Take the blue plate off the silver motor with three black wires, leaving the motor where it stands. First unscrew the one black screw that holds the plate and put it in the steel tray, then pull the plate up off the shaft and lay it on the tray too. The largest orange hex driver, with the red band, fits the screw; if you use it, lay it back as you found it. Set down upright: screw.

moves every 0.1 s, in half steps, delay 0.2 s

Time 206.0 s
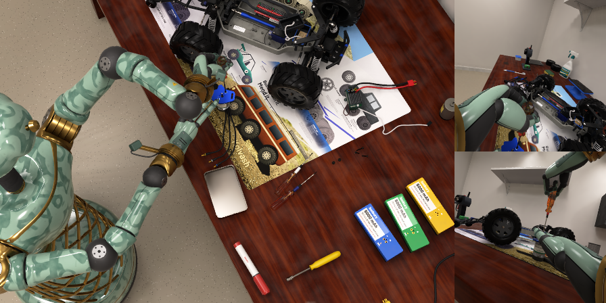C569 R467916430503569573576452543024t546587563i522620581m504628587e421898342 L493871444574557537554485417000t513465603i515459604m506461551e431856438

Rm497499500 L498500499501538498500
Rm498499499 L498500499501538498500
Rm498500499 L496500499501538498500
Rm498500499 L496500499500538500500t504471483i504521487e485530548
Rm498500498 L498500499500538500500t504473484i504520488
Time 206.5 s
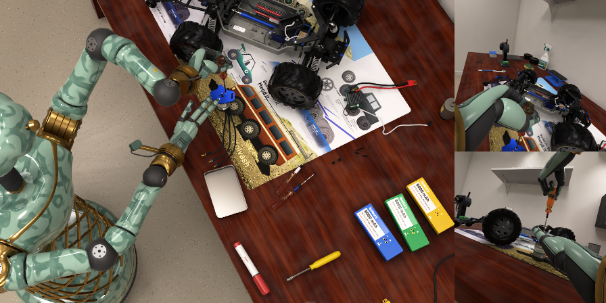C569 R467916431503569573576452543024t546587563i522620581m504628587e421898342 L493870443582556510522484404000t513465603i515458604m506461551e423856450

Rm498500498 L498500499500536500500t503476487i503517491e498546543
Rm497500497 L499500498501536498500t504473485i504520489e506554539
Rm498501496 L498500499501536498500t504470482i505523486e503552534
Rm498501495 L498500499502538501500t504469481i505525485e502550530
Rm498502495 L499500498500538500500t504471483i505522487
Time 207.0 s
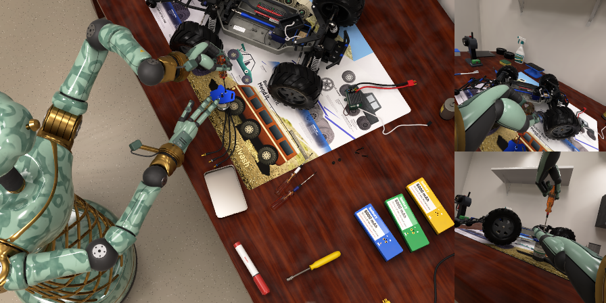C569 R467917431502569573576452543025t546587563i522620581m503629585e421898341 L493870442581556480487484402000t513465603i515458604m506461551e421867462

Rm499500499 L499500498500536500500t503476487i503517491e498544520
Rm500503498 L496500499500536500500t504473485i504520489
Rm502499505 L496500501500536500500t503476487i503518491e498538514
Rm502498505 L498500499501536498500t503473485i504521488
L499500498500536500500t503477489i503516492
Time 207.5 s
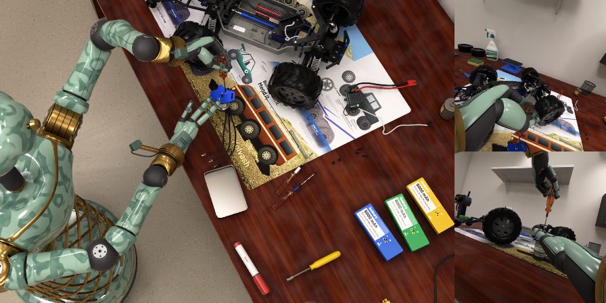C569 R467917431502569572576452543026t546587563i522620581m502632580e421898341 L493870442568556453453484413000t513465603i515458604m506461551e420879468

Rm500499501 L499500498500538500500t503475486i504520489
Rm500498502 L498500499500538500500t504472484i505523487
L498500499500536500500t503474486i504520489
L497500497500536500500t504472484i505522487
Rm500498502 L497500497500538500500t503474486i504519489
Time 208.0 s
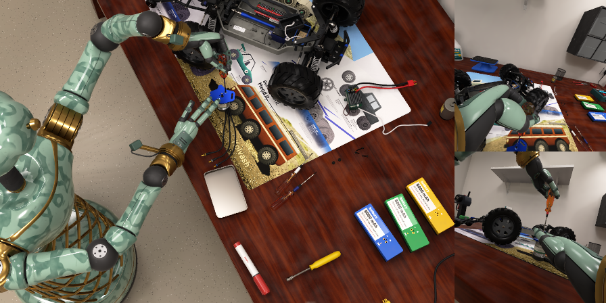C569 R467917431502569572576452543025t546587563i522620581m504630584e421898341 L492870441547556432425484436000t513465603i514458604m506461551e419884470

L498500499501538498500t503476487i504518490
Rm499498503 L498500499501536498500
L497500497502536501500t502477488i503516492
L497502497502536501500
L498502499500536500500
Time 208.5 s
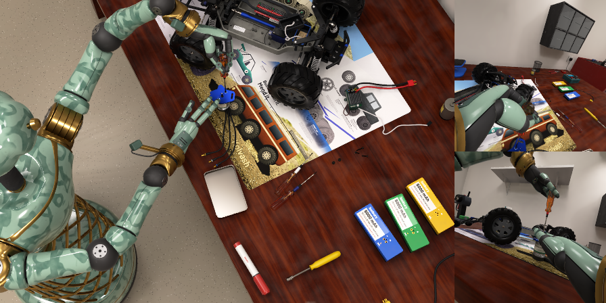C569 R467917431502569572576452543025t546587563i522620581m504630585e421898341 L491870441520556419407484466000t513465603i514458604m506461551e420883469

L498502499500538500500t503474486i504520489
L499502498500534500500t504472484i505522487
L497502497500520500500t504469481i505525484
hold
hold
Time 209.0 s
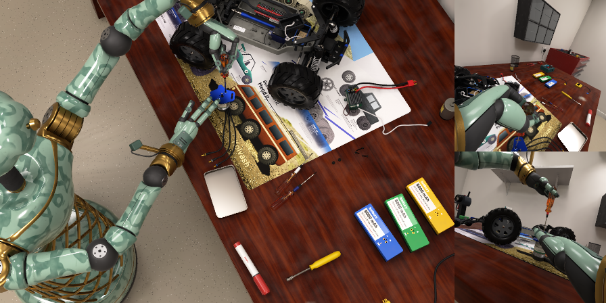C569 R467917431502569572576452543025t546587563i522620581m504629585e421898341 L491870440493555417401484498000t513465603i514458604m506461551e427875462

L496500499502500501500i505524485
hold
Lt503475486i503519490
L495502496t503477488i503516492
Rm498498502 L494504498
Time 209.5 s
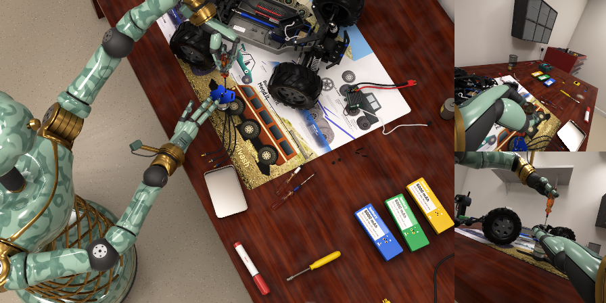C569 R467917431502569573576452543025t546587563i522620581m504629585e421898341 L491870441491556417401484499000t513465603i515458604m506461551e429873460

L494506498500498500500t503476487i503518490
Rm498498501 L497508497500484500500t503473485i504521488
R494502498m499498501 L499508498500470500500t504470482i505524485
L498506499500464500500t504469481i505525484
Rm499497502 L498506499500462500500
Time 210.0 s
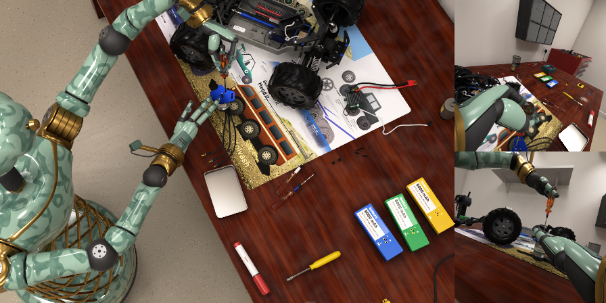C569 R467917431502569572576452543025t546587563i522620581m503629585e421898341 L491871440499556417402485491000t513465603i515458604m506461551e426876463

L499506498500462500500i505524485
Rm499496504 L499506498499462502500
Rm499497503 L499506498498462501500
L499506498498462499500
Rm499497504 L498506499500462500500
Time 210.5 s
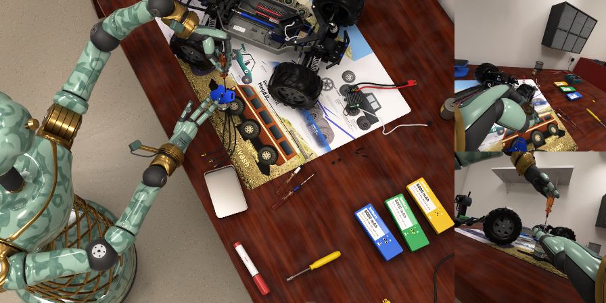C569 R467917431502569572576452543024t546587563i522620581m503629584e421898341 L491871441528556422411485457000t513465603i515458603m506461551e420883470

L498506499499462502500
L499506498499462502500
Rm499496505 L501506498500462500500
Rm499497504 L500506500498462499500e510498494
Rm499496505 L498506499498460499500
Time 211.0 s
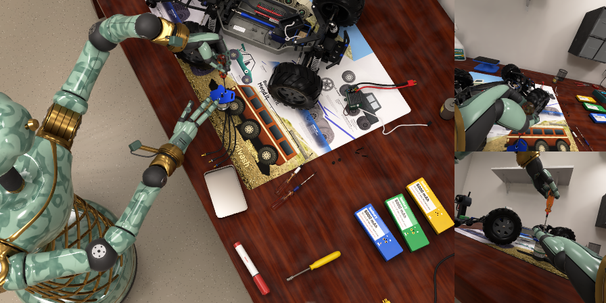C569 R467917430502569572576452543025t546587563i522620581m504629585e421898341 L492871441553556437431485429000t513465603i515458603m506461551e419884470

Rm499497504 L499506498500460500500
L501506498499462502500
L500506500499462502500
L500506500500462500500
L501506498498462499500
